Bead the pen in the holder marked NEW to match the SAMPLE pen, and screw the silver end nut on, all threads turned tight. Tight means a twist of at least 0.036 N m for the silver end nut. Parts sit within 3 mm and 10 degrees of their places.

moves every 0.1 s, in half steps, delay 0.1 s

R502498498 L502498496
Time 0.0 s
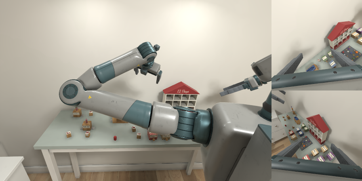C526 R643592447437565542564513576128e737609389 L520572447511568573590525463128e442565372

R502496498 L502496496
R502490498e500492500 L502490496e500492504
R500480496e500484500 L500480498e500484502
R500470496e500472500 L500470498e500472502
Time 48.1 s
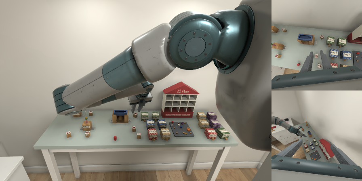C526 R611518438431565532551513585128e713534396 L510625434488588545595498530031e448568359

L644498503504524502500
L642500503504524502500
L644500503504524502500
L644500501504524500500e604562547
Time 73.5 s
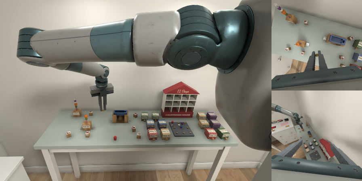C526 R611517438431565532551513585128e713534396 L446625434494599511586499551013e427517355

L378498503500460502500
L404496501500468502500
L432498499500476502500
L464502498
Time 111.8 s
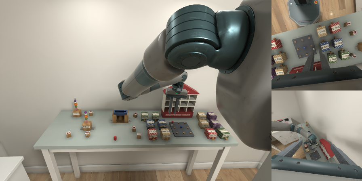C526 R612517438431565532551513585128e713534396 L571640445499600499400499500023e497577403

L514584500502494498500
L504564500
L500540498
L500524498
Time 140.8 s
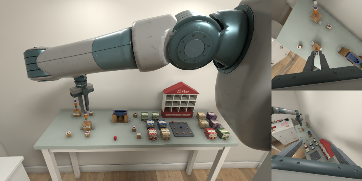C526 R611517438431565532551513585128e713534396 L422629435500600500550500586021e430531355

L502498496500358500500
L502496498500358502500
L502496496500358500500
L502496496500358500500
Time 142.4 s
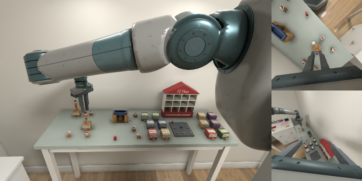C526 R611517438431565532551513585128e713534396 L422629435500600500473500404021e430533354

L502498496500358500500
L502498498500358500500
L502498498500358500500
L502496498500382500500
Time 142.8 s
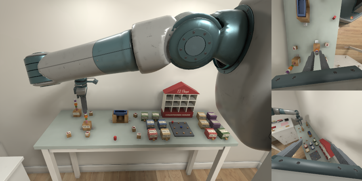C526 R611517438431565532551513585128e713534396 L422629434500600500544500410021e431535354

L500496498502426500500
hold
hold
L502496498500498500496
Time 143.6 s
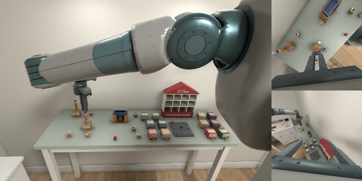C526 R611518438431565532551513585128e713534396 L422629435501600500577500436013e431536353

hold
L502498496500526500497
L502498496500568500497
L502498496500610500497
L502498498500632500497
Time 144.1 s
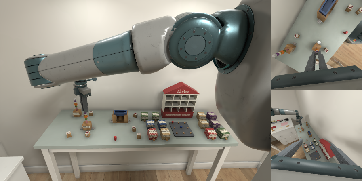C526 R611517438431565532551513585128e713534396 L422629434501600500562500422013e430535353

L502498498500640500497
L502498498502642500497
L502498498502642500497
L502498496502642500506
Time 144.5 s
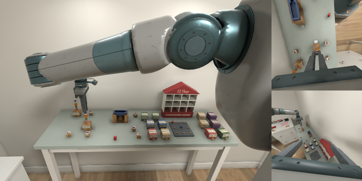C526 R611518438431565532551513585128e713534396 L422629435500600500487500401013e430534354

L502496496500642500500
L502496498500642500500
L502496498500642500500
L502498498502642500500
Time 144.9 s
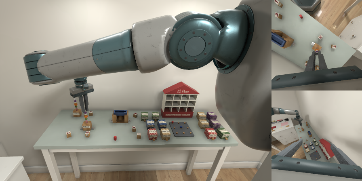C526 R611517438431565532551513585128e713534396 L422629434500600500413500451013e430533354

L502498498502642500500
L502498498502642500500
L502496498500642500500
L502496498500642500500
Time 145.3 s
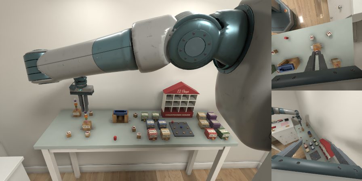C526 R611517438431565532551513585128e713534396 L422629434501600500402501521013e430532354

L502496498500642500500
L502498496502642500500
L502498496502642500500
L502496496502642500500
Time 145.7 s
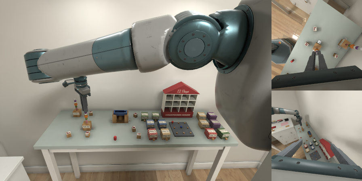C526 R611517438431565532551513585128e713534396 L422629434501600500458501591013e430532355

L502496498502642500500
L502498498502642500500
L502498498502642500500
L502496498502642500500
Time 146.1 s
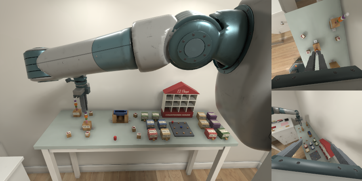C526 R611517438431565532551513585128e713534396 L422629434501600500528500596013e430531355

L502496498500642500500
L502496498500642500500
L502496498500618500500
L502496498502574500500
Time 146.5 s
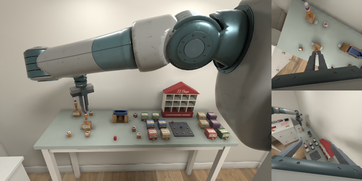C526 R611518439431565532551513585128e713534396 L422629435500600500593500537013e430531355

hold
hold
L502496496500502500500
hold
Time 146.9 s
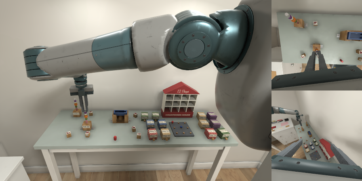C526 R611517438431565532551513585128e713534396 L422629435500600500597500523013e429530355

hold
L502496496500500500510
L502498496500500500508
hold
hold
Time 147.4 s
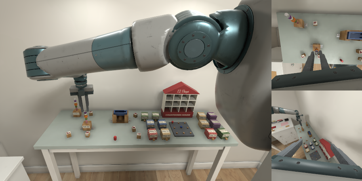C526 R611517438431565532551513585128e713534396 L422629434500600500597500523021e429530355

L502496498500492500500
L502496498500454500500
L502496498500410500500e502502506
L502498496500376500500
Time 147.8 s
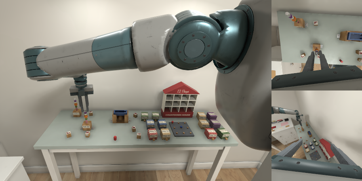C526 R611518438431565532551513585128e713534396 L422629435500600500593500535021e430530355

L502496498500362500500
L502496498500358500500
L502496498500358500500
L500498496500358500500
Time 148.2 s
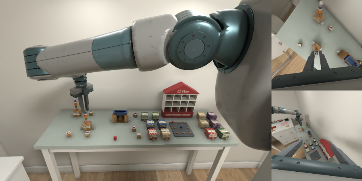C526 R611517438431565532551513585128e713534396 L422629435501600500531500595021e429530355

L502498496500358500500
L502498498500358500500
L502496498500358500500
L502496498498358500500
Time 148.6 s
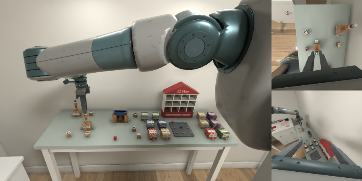C526 R611517438431565532551513585128e713534396 L422629435500600501452500588021e430531355

L502496496498358500500
L502498498500358500500
L502498498500358500500
L502498496500358500500
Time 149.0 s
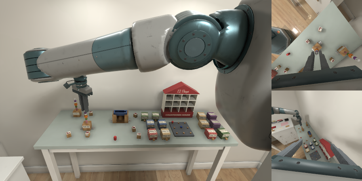C526 R611518438431565532551513585128e713534396 L422629435500600500406500534021e430532354

L502496496500358500500
L502496496500358500500
L502496498500358500500
L502498498500358500500
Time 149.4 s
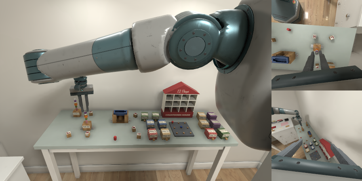C526 R611517438431565532551513585128e713534396 L422629434500600500416500445021e430533354

L500496498500358500500e502506504
L502498496500358500500
L502496496500358500500
L502496498500358500500
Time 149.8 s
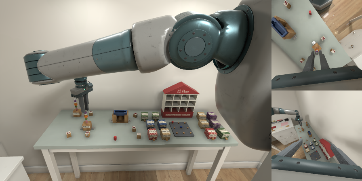C526 R611517438431565532551513585128e713534396 L422629434500600500484500401021e430533354

L502496498500358500500
L502498498500358500500
L502498496500366500500
L502498496500404500500
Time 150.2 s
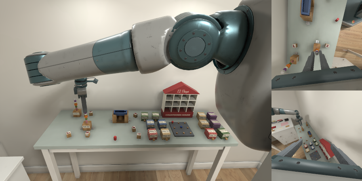C526 R611517438431565532551513585128e713534396 L422629435500600500553500415021e430535354

L502498496500448500500
L502496498
L502496498502496500496
hold
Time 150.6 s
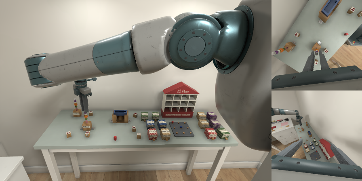C526 R611517438431565532551513585128e713534396 L422629434501600500577499436019e430535354

L500496498500500500496
hold
L502498496500502500496
hold
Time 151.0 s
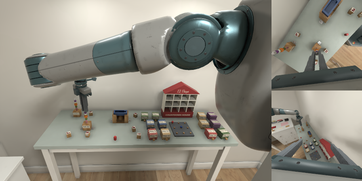C526 R611517438431565532551513585128e713534396 L422629435501600500577499436013e430535354

L502498496502508500500
L502498496500546500500
L502498498500590500500
L502498498500624502500
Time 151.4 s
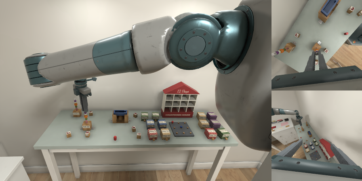C526 R611517438431565532551513585128e713534396 L422629434501600500568500427013e430535353

L502498498500636500500
L502498498502640500500
L502498498502642500500
L502498498502642500500
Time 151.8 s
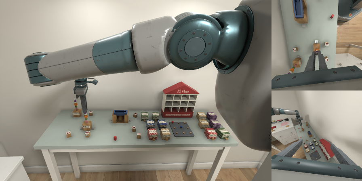C526 R611518438431565532551513585128e713534396 L422629434500600500486500401013e430534354

L502498498500642500500
L502496498500642500500
L502496498500642500500
L502496498502642500500
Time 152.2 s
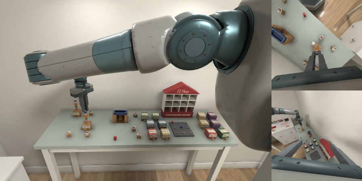C526 R611517438431565532551513585128e713534396 L422629434500600500424500435013e430533354

L502498498502642500500
L502498496502642500500
L502496496500642500500
L502496498500642500500
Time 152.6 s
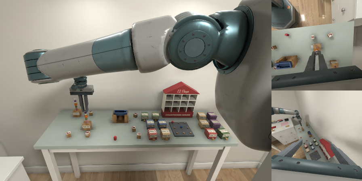C526 R611517438431565532551513585128e713534396 L422629434500600500401500511013e430532354

L502496498500642500500
L502496498502642500500
L502496496502642500500
L502496498502642500500
